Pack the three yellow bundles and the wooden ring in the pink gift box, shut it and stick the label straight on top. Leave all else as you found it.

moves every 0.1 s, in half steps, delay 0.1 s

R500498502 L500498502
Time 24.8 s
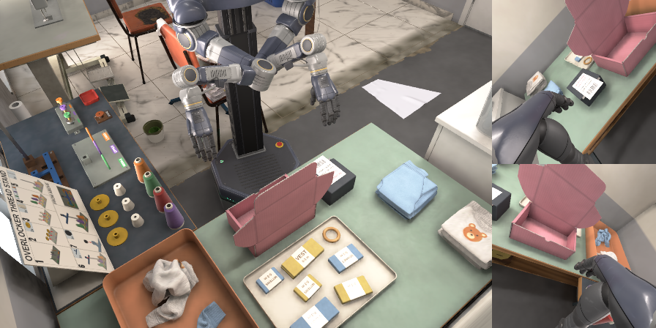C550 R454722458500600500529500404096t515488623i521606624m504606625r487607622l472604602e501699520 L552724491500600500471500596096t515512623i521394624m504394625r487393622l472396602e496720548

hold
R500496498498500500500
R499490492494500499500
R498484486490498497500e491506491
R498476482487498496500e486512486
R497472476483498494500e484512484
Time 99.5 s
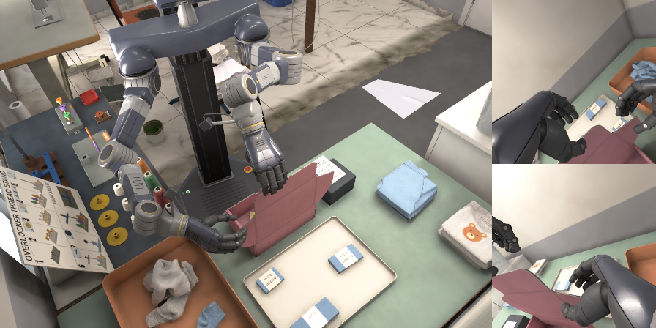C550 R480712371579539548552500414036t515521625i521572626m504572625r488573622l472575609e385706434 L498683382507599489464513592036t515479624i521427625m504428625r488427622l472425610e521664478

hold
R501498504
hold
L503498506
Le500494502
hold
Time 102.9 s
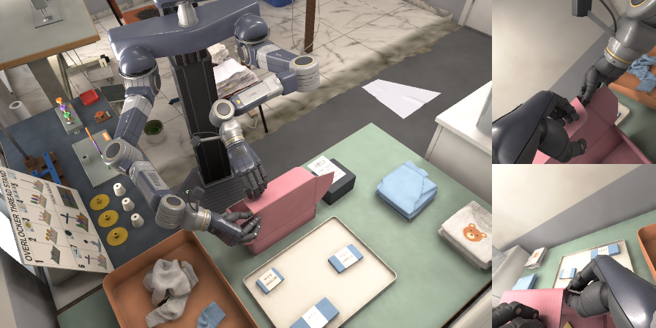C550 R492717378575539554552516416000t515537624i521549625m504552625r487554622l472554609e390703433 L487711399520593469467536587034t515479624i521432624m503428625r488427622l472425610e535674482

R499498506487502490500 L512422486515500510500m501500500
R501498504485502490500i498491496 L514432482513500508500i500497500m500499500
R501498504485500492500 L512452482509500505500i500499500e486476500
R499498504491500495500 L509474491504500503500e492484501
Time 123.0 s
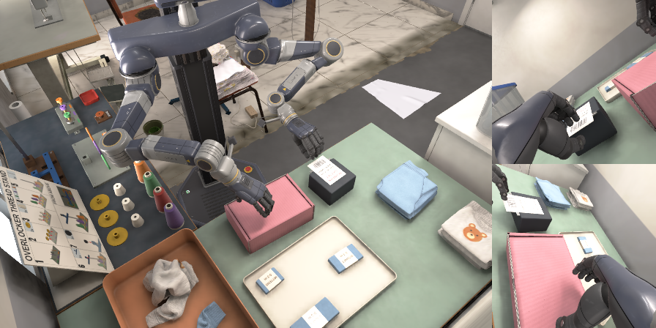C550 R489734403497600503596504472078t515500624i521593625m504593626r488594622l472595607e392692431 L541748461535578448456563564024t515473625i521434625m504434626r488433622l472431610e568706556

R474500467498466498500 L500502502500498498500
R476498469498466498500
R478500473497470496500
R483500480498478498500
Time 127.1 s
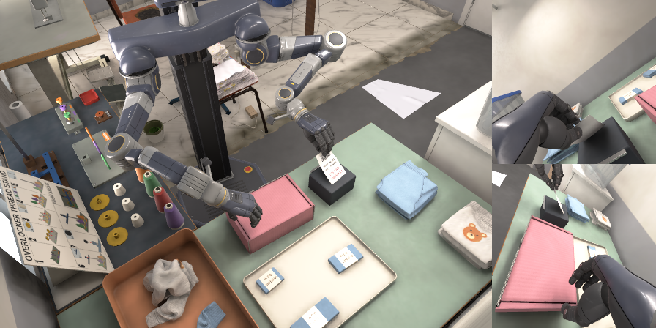C550 R482734392500600500600500508032t515522624i521568625m504569625r488570622l473570609e395696431 L550730450537577448455564563000t515459624i521446625m504448626r488453622l473451609e570696552

Rt500504500 L469438478498498500500e505474445
Ri500499500m500499500 L439456462e501496399
Rt501507498i500497499m500498499 L419474450498498498500e491510368
Rt500502499i500499500m500499500 L414482445496500499500e476516366
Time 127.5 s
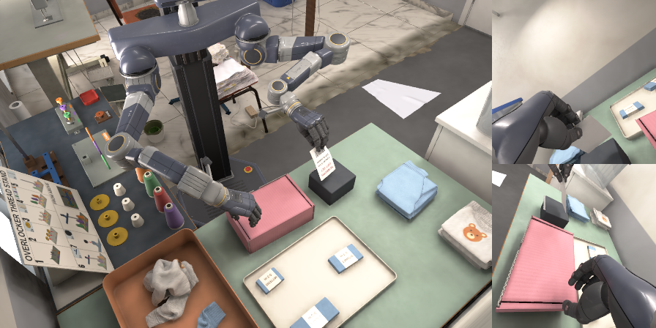C550 R482734392499600500600501508025t515526624i521566625m504566625r488567622l473569609e395696431 L541719443537577448455564562000t515459624i521447626m504448626r488453622l473451609e571691540

Rt500499500i500501500m500500501 L414488443494502497500e463516372
Rt499498501m500501501 L414492445493502495500e456512381
L416498444491504495500e446512392
L416504442487504496500e441514403
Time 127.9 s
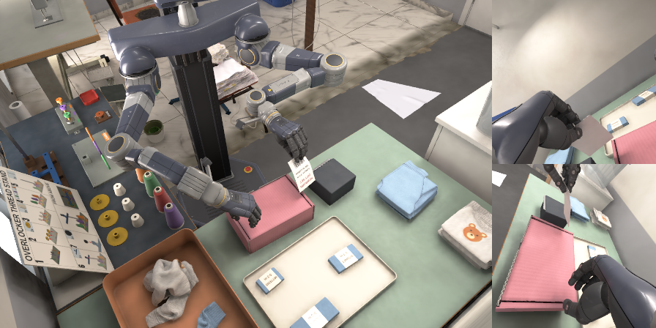C550 R482734392499600500600501508024t515527624i521566625m504566626r488567622l473569609e395697431 L523717430539573444457568559000t515459624i521447626m504448626r488453622l473451609e564694512

L416510442483506494500e436518414
L418514444479506493500e434520424
L429514453479504493500
L445512467481504494500
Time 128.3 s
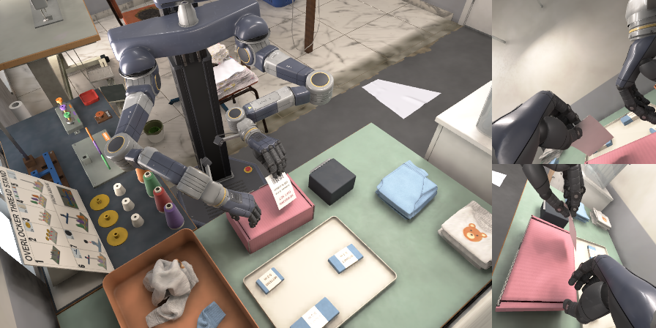C550 R482734392500600500600500508024t515527624i521567625m504566626r488567622l473569609e395696431 L505719417540564434462577551000t515459624i521447626m504448626r488453622l473451609e550697493

L467508480487502496500
hold
hold
hold
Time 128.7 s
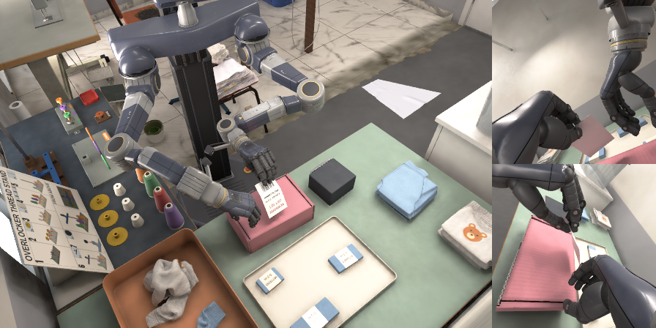C550 R482734392500600500600500508024t515527624i521567625m504566626r488567622l473569609e395696431 L499720413541557429465582546000t515459624i521447626m504448626r488453622l473451609e542700486

hold
hold
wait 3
L502506502501506496500
L503512504503512492500
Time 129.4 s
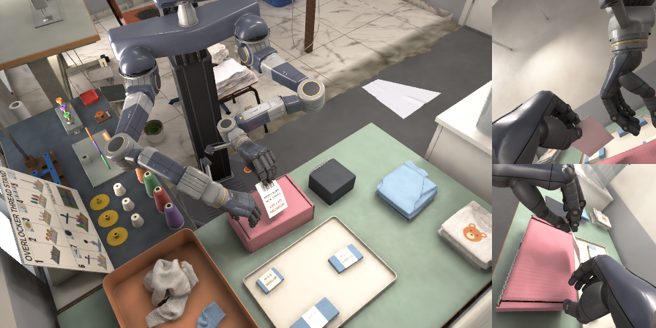C550 R482734392500600500600500508024t515527624i521567625m504566626r488567622l473569609e395696431 L499720413541558429465582546000t515459624i521447626m504448626r488453622l473451609e542700487

L503520504504518487500
L501526504506522485500e527478519
L501528504506518487500
R503498504 L501528506505512491500
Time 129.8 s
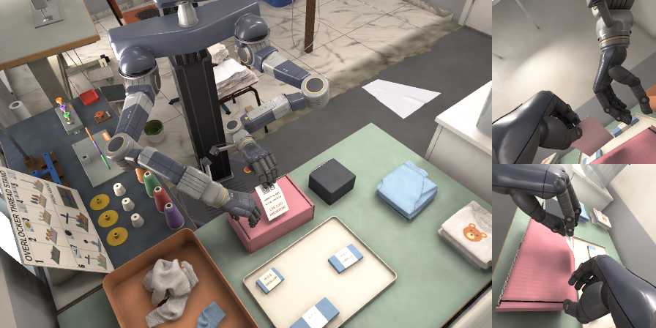C550 R482734392500600500600500508024t515527624i521567625m504566626r488567622l473569609e395696431 L500725413537557426478582552000t515459624i521447626m504448626r488453622l473451609e547698490

R515502510 L495534511501506496500
R535508518e526498499 L490540517
R556514527e536498501 L489544524
R573516533e553504503 L489546526
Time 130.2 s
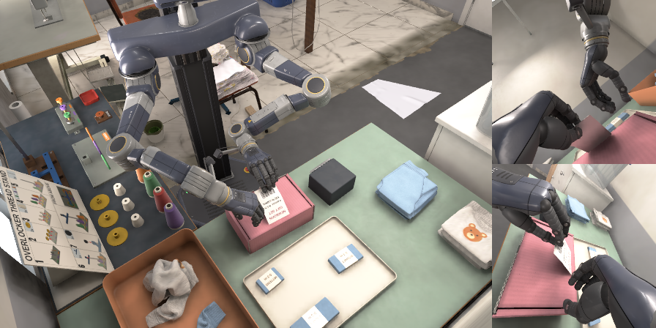C550 R485735394500600500600500508024t515527624i521567625m504566626r488567622l473569609e397696431 L499732415535556425485582555000t515459624i521447626m504448626r488453622l473451609e547700491

R578520538e559504504 L490544519
R573520537e555502507 L492538515t501494498i499505498
R552520528500500498500 L495520509
R528524516 L499506504
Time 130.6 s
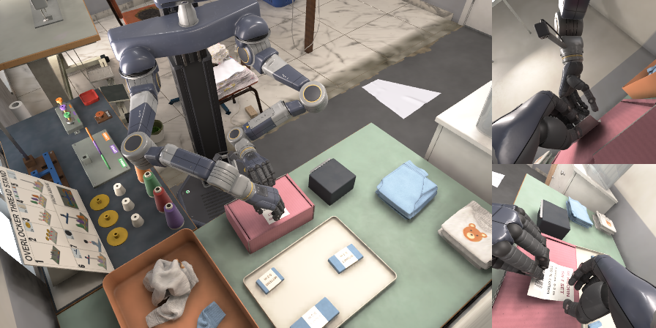C550 R502740401499600500600501508024t515527624i521567625m504566626r488567622l473569609e408697432 L497742419535556425485582555000t515459624i521447626m504448626r488453622l473451609e545706491

R511528509
R501528506
R499516504
R496508503
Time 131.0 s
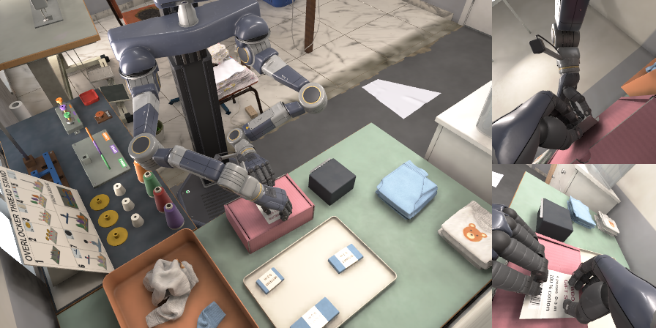C550 R506745403500600500600500508024t515527624i521567625m504566626r488567622l473569609e411700433 L497743419535556425485582555000t515459624i520447625m504449626r488453622l473451609e545707491

Rt501500500
hold
hold
R498510502
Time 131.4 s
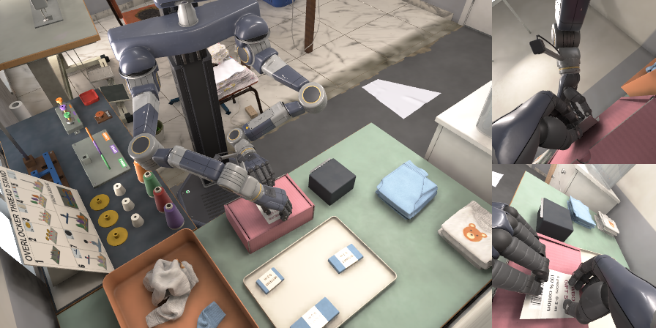C550 R506745403500600500600500508024t514527624i521567625m504566625r488567622l473569609e411700433 L497743420535556425485582555000t515459624i520447625m504449626r488453622l473451609e545707491

R498512502
R496512503m500501500
R496514503
Ri500501500
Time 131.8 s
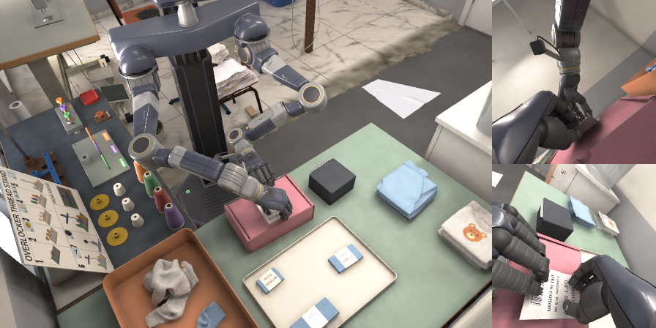C550 R506745403501600500600499508024t515527624i521567625m504566625r488567622l473569609e411700433 L497742420535556425485582555000t515459624i520447625m504449626r488453622l473451609e545707491

Rt501505499i500499500m500499500
Rt501510498i500496500m500498500
Rt502514497i500494499m500497500
hold
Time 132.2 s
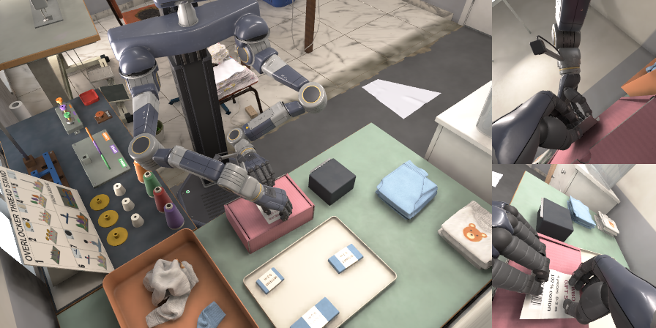C550 R506746403501600500600499508020t515530623i521566625m504565625r488567622l473569609e411700433 L497742420535556425485582555000t515459624i520447625m504449626r488453622l473451609e545707491

Rt499492502i500502501m500503501
Lt500495499i500503499m500502499
R492514501i500503501m500505501 Lt500498500i500501500m500501500
R494516501t500494501i500503501m500504501 L500498500t500501500i500499500m500499500r500499500l500499500
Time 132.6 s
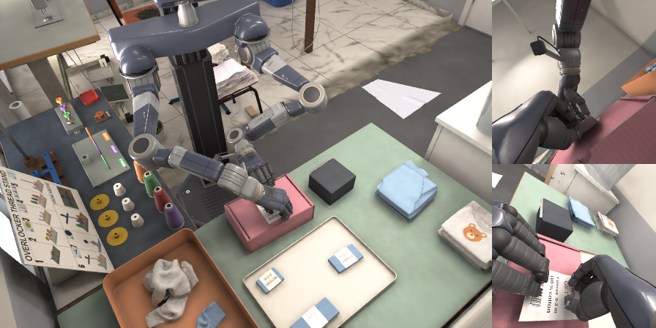C550 R506746403501600500600499508017t515533623i521565625m504564625r488567622l473569609e411700433 L497742420535556425484582555000t515459624i520447625m504449626r488453622l473451609e545707491

Rt500493501 L500496500t500502500i500498500m500498500r500497500l500498500
Rt500492501i500503501 Lt500504500i500497500m500496500r500496500l500496500
Rm500503502 Lt500505500i500495500m500495500r500495500l499495500
Rt499493502i500504502 L500498500t500510500i500492500m500490500r500490500l499487501
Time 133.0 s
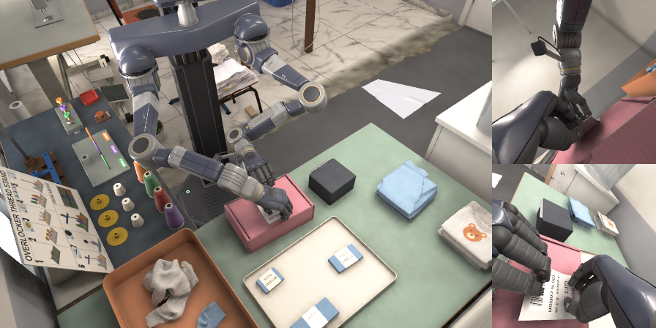C550 R506746403502600500600499508020t515530623i521565625m504566625r488567622l473569609e411700433 L497742420535556425485582555001t515462625i521445625m504446626r488450621l473449609e545706491

Rt499493502 Lt500510499r500492499l500489500
L498496502t499508499r500491500
R494516501i501505501 Lt499505499l501496500
Rt499493501 L497498506t498503499r500496501
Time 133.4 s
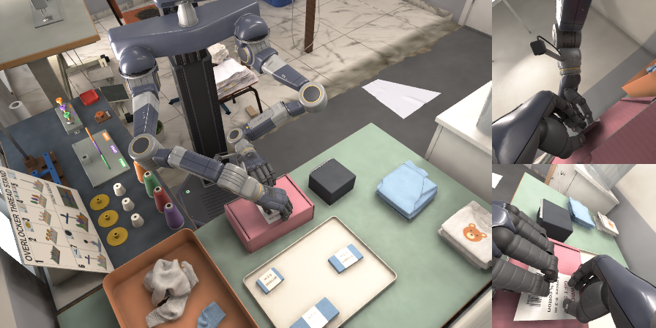C550 R506745403502600500600498508022t515528624i521565626m504566625r488567622l473569609e411700433 L497742419535556425485582555020t516472624i521437625m504437626r488440621l472437609e545706491

Ri501506500 L495498509
R494514501 L493500511t498500500
L490500515t499499500
L488498520
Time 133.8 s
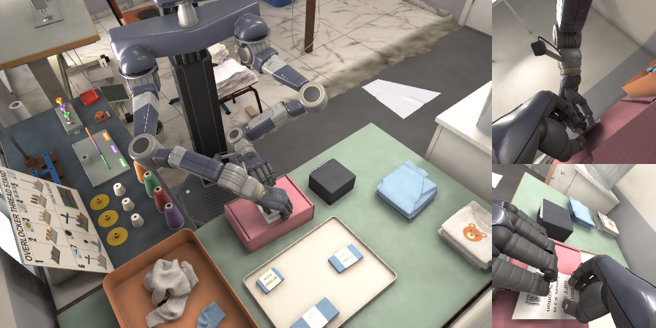C550 R506745403501600500600499508024t516527625i522567626m504566625r488567622l473569609e411700433 L497742420535556425484582554022t515474624i521437625m504436626r488436622l473435609e545707491

Rt497495501i499502501m499504502 L485496524t499499500e493500495
Ri499501501 L480496531t499499500e494506497
Rt495498500i499500500 L476494546t499499500e497528508
Rt495499500i499499500 L479490557t500498501e506550528
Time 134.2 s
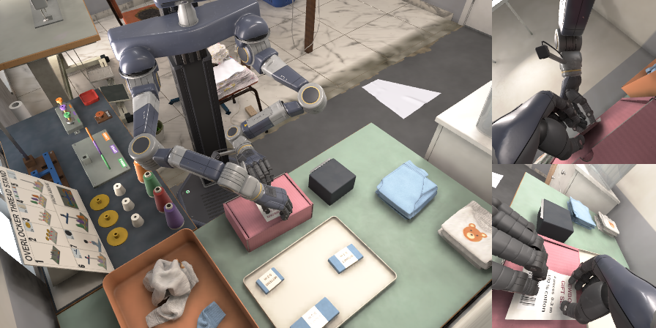C550 R506745403501600500600499508029t517524625i521569626m504566626r488567622l473569609e411700433 L494741424535556425485582554020t514472624i521437625m504436626r488436622l473435609e544707490

Rt496500500i500498500 L504476562e527550553
Rm500503501 L530462563t501499500e546540577
Rt496501499i500497499 L542458561e552530586
Rt496502499 L539462551e543520579
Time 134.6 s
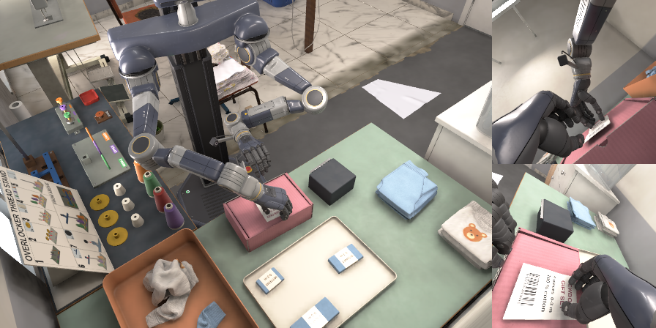C550 R506745403501600500600499508029t515524625i521569626m504567626r488567622l473569609e411700433 L495736437535556425484582555019t514470625i521437625m504436626r488436622l473435609e549717501

Rt497503499i500497499m500503501 L522478529e524510547
Rt497504499 L507492509e508504517
Rt498504499
hold
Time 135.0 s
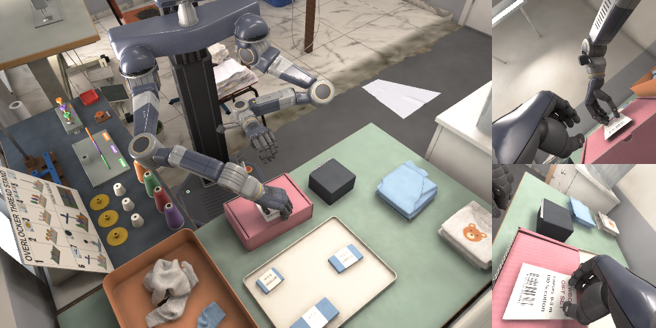C550 R506745403501600500600499508027t514525624i521566625m504567625r488567622l473569609e411700433 L500731445535556425485582555018t515470624i521437625m504436626r488436622l473435609e555720512

Rt499504499
Rt500504500
L498502498
Rt501503500
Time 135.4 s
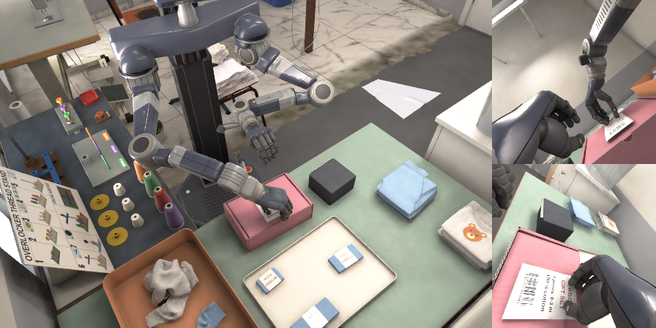C550 R506745403501600500600499508025t513527624i521566625m504567625r488567622l473569609e411700433 L500731444535556425485582555018t515470624i521437625m504436626r488436622l473435609e555720512

Rm500501502
Rt502503500
hold
Rt502502500 L500500500
R497500504t503502500
R491500509
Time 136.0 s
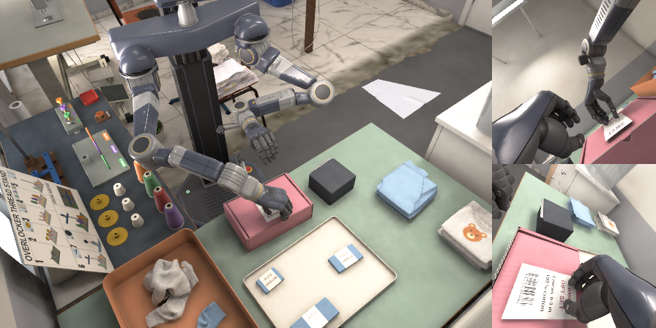C550 R506745403501600499600499508023t513528624i521566625m504567625r488567622l473569609e411700433 L500731444535556425485582555019t515470624i521437625m504436626r488436622l473435609e555720512

R482500529503500504500t501500500
R465500557t500498500m500501500
R465508559t499498500
R480520533m500500499e474508499
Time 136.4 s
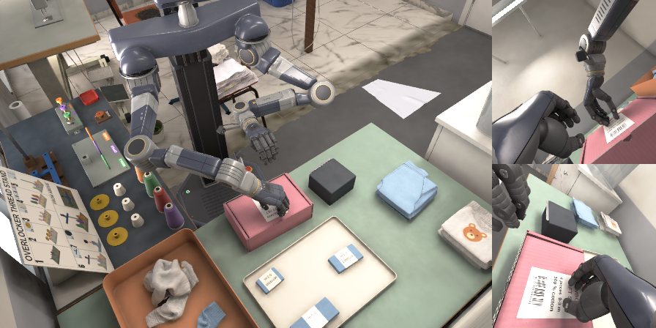C550 R503745409499600500600501508023t516529624i521566625m504568626r488567622l473569609e405701432 L501731444535556425484582555019t515470624i521437625m504436626r488436622l473435609e555720512

R493524509e494504501
R496522503m500500501e502508502
R496514503
R496502503i500501501
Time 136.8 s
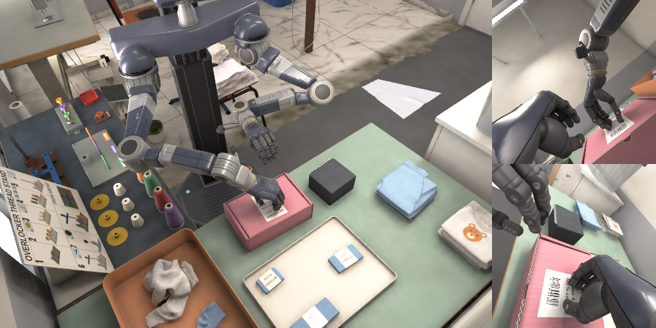C550 R501746413500600500600500508024t515527624i521566625m504567625r488567622l473569609e402702432 L500731444535556425485582555019t515470624i521437625m504436626r488436622l473435609e555720512

R486496520
R470496550
R467504555
R480516531
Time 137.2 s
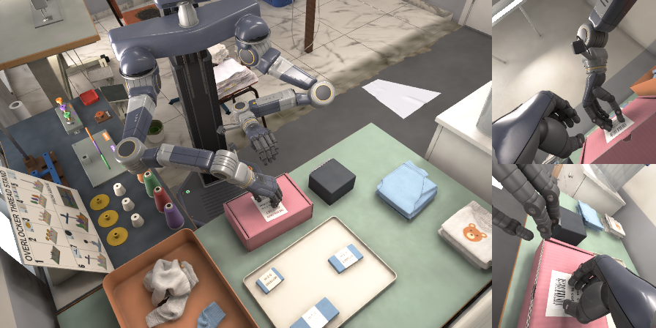C550 R498746418499600500600501508025t515527624i521567626m504567626r488567622l473569609e398702432 L501732444535557425484582555019t515470624i521437625m504436626r488436622l473435609e555720512

R495522509
hold
hold
Ri500501500
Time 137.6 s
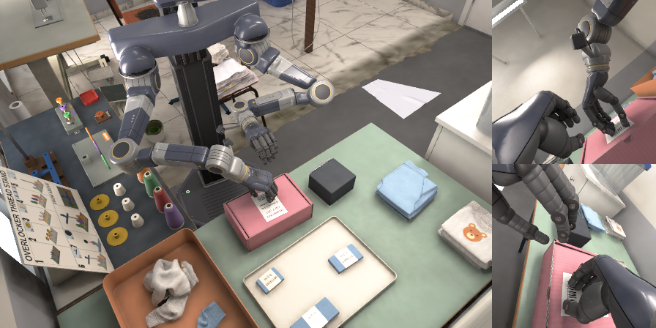C550 R496746421501600500600499508024t515527624i521566625m504565625r488567622l473569609e395704433 L500731444535556425485582555019t515470624i521437625m504436626r488436622l473435609e555720512

Rm501502501
hold
Rt501501500
R496508501t501492500i501511500m500512501r500508500l500509500e500494498 L503496506t500508500i500491500m500492499r500492500l500491500e501504510
R496484499t501481499i501522499m500523500r500516500l500517500e501482496 L504492518t500517500i500483500m500485499r500486500l500485500e503514526
R486458488t500477499i501525499m500525500r500515500l500513500e494476497 L505490526t500519500i500481500m500484500r500481500l500483500e505524540
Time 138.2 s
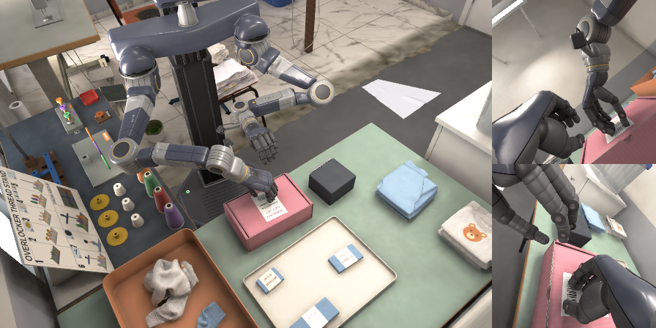C550 R496746421500600500600500508026t515526624i521567625m504567625r488569622l473571609e395703432 L500731444535556425485582555022t515472624i521435626m504434625r488434622l473432609e555721512

R466434470t500488500i500511500m500513500r500509500e479470497 L506486529m500487500r500487500e506524544
R444430455t499498501i499499501m499500500r500504500l500503500e467470498 L506486529l500495500e507516537
R433436448m500495500e464476501 L506488528l500497500
R439450451t500503500e468480502 L505492520
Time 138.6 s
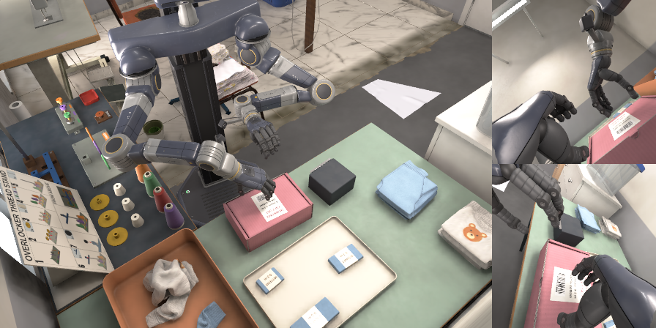C550 R489735415499600500600501508067t515507624i521588625m504589625r487584622l473585610e390697432 L502729450535556425485582555059t515490624i521416626m504417625r488416622l473415609e557725521

R453462462500500500500 L501496510
R471476478i500499500
hold
R498498500
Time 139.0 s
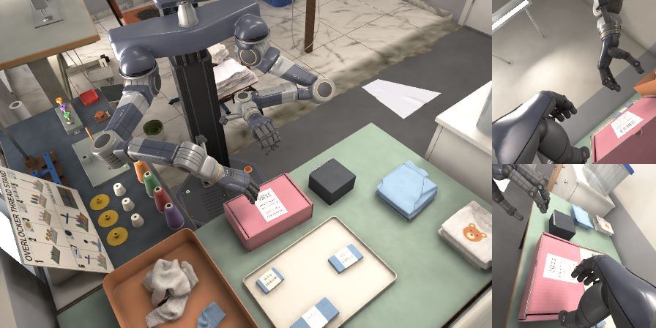C550 R478726407499600500600501508060t515510624i521585626m504585625r487585622l473587610e385694432 L503728452535556425485582555060t515491624i521416626m504416625r488416622l473413610e558725522

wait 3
R498500502
hold
L499498504
hold
hold
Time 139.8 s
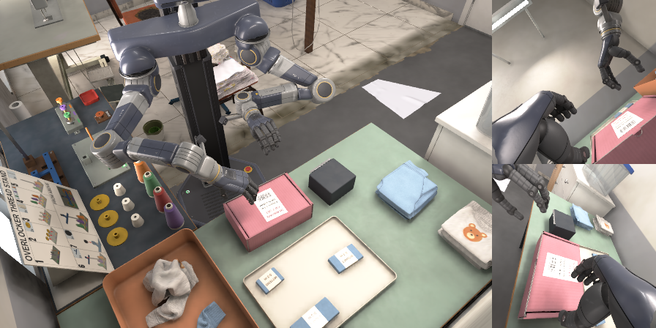C550 R478726406499600500600501508060t515510624i521584626m504585625r487585622l473587610e385694432 L503727452535556425484582555060t515491624i521416626m504416625r488416622l473413610e557725522

hold
hold
hold
hold
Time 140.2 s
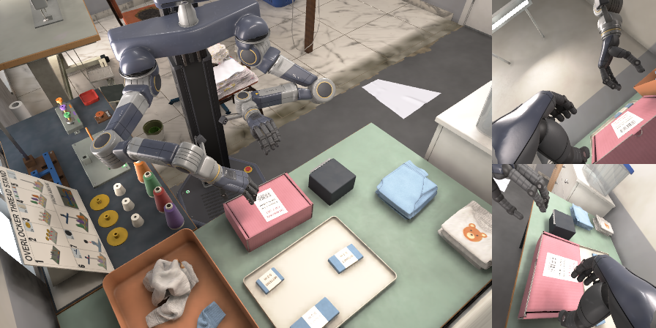C550 R478726407499600500600501508060t515510624i521584626m504585625r487585622l473587610e385694432 L503727453535556425484582555060t515491624i521416626m504416625r488416622l473413610e557725522

hold
hold
hold
hold
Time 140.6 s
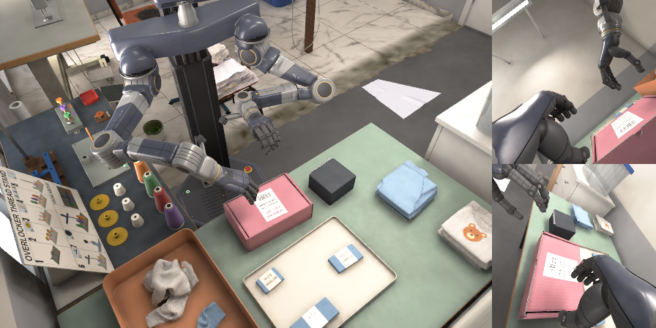C550 R478726407499600500600501508060t515510624i521584626m504585625r487585622l473587610e385694432 L503727453535556425485582555060t515491624i521416626m504416625r488416622l473413610e557725522

done
